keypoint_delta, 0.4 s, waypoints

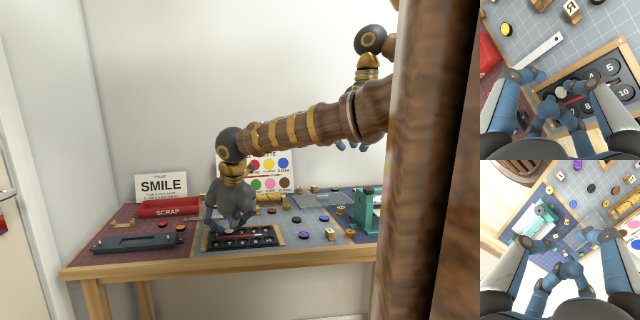R 346 168 758, -3 100 3, -7 -3 100, 33, tips 0 -25 179, 50 0 179, 0 28 179, 26 0 114. L -50 374 680, -10 92 37, 96 0 26, 30, tips 0 22 179, 50 0 179, 0 -27 179, 26 0 114. Camera 402, -1 25 97, 100 6 0

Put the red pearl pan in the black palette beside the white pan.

R370530497457495501467495501t500500500i500500500m500500500r500500500 L463406490496500499505500501t500500501i500500500m500500500r500500500
